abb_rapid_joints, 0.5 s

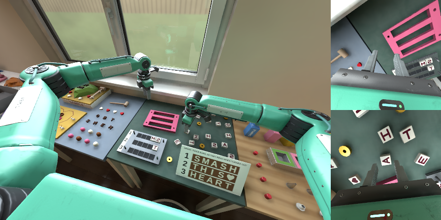R joints 83 20 -94 94 -97 84 3, 570 -21 50, 0 0 -100, -95 32 0, 40. L joints 98 41 -97 86 95 -88 1, 669 260 172, 1 0 -100, -68 -74 -1, 40. Torso joints 590. Base. Camera 137 20 586, 71 16 -69, 22 -97 0
T_ROB_R: MoveAbsJ [82.8,20.4,-93.9,94.4,-97.3,84.1,3.1], vmax, fine, tool0;
T_ROB_R: g_MoveTo 39.9;
T_ROB_L: MoveAbsJ [98.0,41.5,-97.3,85.6,95.5,-87.9,1.2], vmax, fine, tool0;
T_ROB_L: g_MoveTo 39.9;
Set_torso [590.0];
Set_base [0.0,0.0,0.0];

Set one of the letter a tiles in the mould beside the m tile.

T_ROB_R: MoveAbsJ [80.6,20.3,-95.3,93.6,-99.5,82.1,2.9], vmax, fine, tool0;
T_ROB_R: g_MoveTo 32.9;
Set_base [0.0,-0.1,0.0];
